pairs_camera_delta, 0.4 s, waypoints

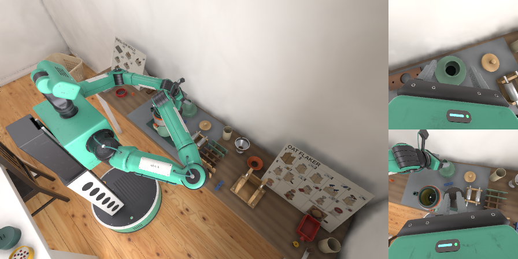R -98 -130 1092, 22 3 97, 93 29 -22, 17. L -50 -220 1416, 61 28 75, 32 77 -55, 82. Base. Camera 1158, -1 -58 -81

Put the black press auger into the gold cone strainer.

R: position x=-96 y=-42 z=+63 rotation rx=+0.1 ry=-8.4 rz=-11.6 grip=-17 | L: position x=+0 y=+0 z=-1 | base forward=+0 left=+0 turn_left=+0.0
